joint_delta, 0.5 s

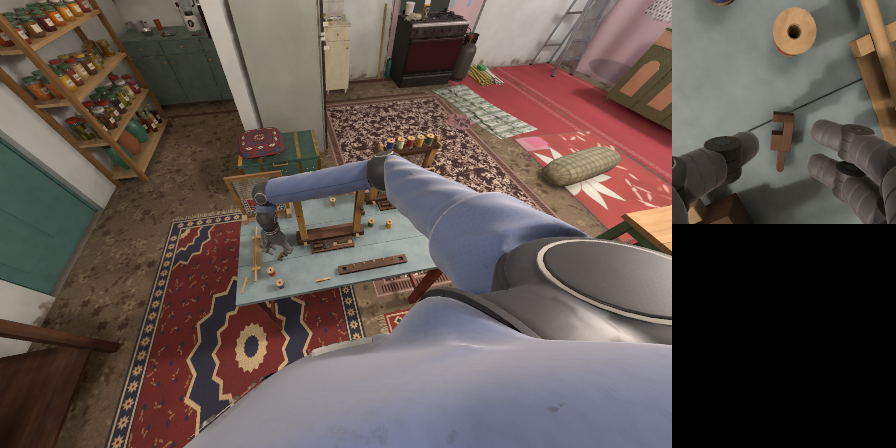R joints 62 19 -93 84 -72 -25 101, 710 9 65, 2 3 -100, 65 76 4, 40, tips 0 -32 177, 15 31 178, -15 31 178. Torso joints 908. Base. Head -23 53. Camera 126 -34 995, 54 -23 -81, -40 -92 0

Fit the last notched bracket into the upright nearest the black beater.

R492498502490506496512501t500500500i500500500m500500500 B500500500 E500500
